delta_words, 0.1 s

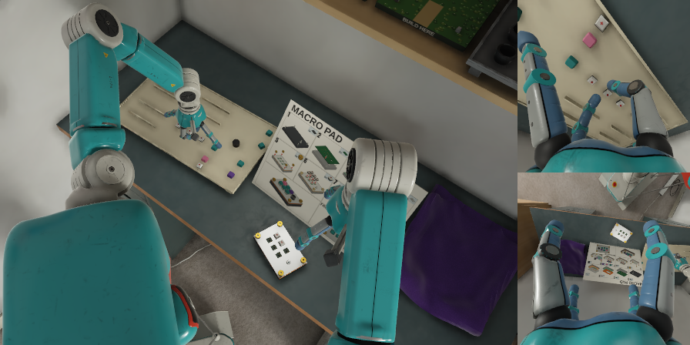R 163 686 268, 0 100 0, -26 0 97, 126, tips 0 -73 123, 72 0 123, 0 72 123, -72 0 123. L -149 1154 766, -1 100 0, -54 -1 -84, 18, tips 0 16 123, 94 0 110, 0 -15 123, -96 0 108. Base. Camera 1245, 3 88 48, 100 -4 0

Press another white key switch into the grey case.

R right 0 L left 14 down 6 away 34 ccw 1t500499500i502500498m500500500r500500500
